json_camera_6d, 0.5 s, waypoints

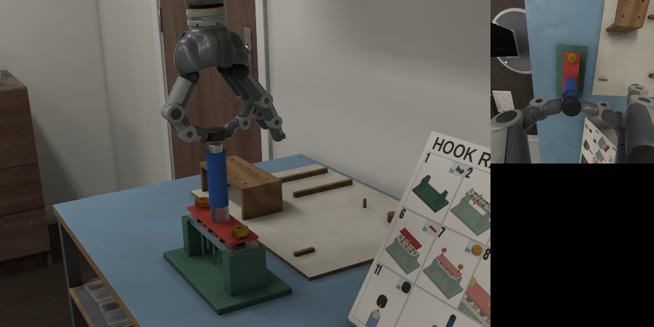R -46 -43 1107, 7 95 32, 89 -20 42, 27, tips 0 -27 157, 30 106 171, 0 23 159, -30 95 176. Base. Camera 540, -5 -95 -31
{"arm": {"position": [-0.046, -0.043, 1.107], "rotation": [-0.458, -0.254, 0.852, 0.887, -0.201, 0.416], "gripper": 0.027, "thumb": [0.000, -0.027, 0.157], "index": [0.030, 0.106, 0.171], "middle": [0.000, 0.023, 0.159], "ring": [-0.030, 0.095, 0.176]}, "base": [0.000, 0.000, 0.000]}

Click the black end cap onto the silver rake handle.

{"arm": {"position": [-0.047, -0.040, 1.108], "rotation": [-0.458, -0.255, 0.852, 0.887, -0.193, 0.419], "gripper": 0.012, "thumb": [0.000, -0.023, 0.156], "index": [0.030, 0.108, 0.170], "middle": [0.000, 0.016, 0.157], "ring": [-0.030, 0.095, 0.176]}, "base": [0.000, 0.000, 0.000]}
